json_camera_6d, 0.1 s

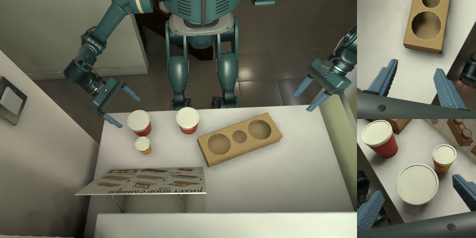R -181 -27 811, 69 59 43, -44 80 -40, 110. L 403 -60 728, -36 68 64, -30 -74 61, 59. Base. Camera 802, -9 -48 -88
{"right": {"position": [-0.181, -0.027, 0.811], "rotation": [0.579, -0.086, -0.811, -0.443, 0.802, -0.401], "gripper": 0.110}, "left": {"position": [0.403, -0.060, 0.728], "rotation": [-0.884, -0.021, -0.467, -0.303, -0.736, 0.605], "gripper": 0.059}, "base": [0.000, 0.000, 0.000]}

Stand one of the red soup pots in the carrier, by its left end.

{"right": {"position": [-0.170, -0.015, 0.824], "rotation": [0.578, -0.086, -0.811, -0.443, 0.802, -0.401], "gripper": 0.110}, "left": {"position": [0.403, -0.060, 0.728], "rotation": [-0.884, -0.020, -0.467, -0.303, -0.736, 0.605], "gripper": 0.059}, "base": [0.000, 0.000, 0.000]}
